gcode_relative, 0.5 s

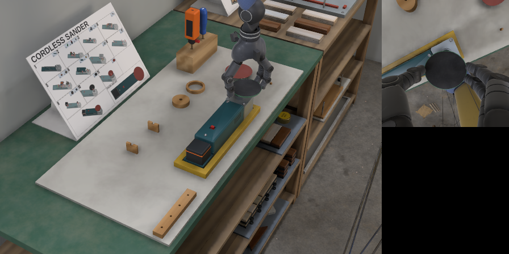R 549 -281 146, 0 -1 -100, -76 -65 0, 88, tips 0 -57 177, 15 54 178, -15 54 178. Base. Camera 438 1167 1158, 15 -76 -63, -98 -19 0

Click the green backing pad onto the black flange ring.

G91 G1 X17.9 Y-21.3 Z-1.8 A0.1 B-0.4 C0.0 S73.4
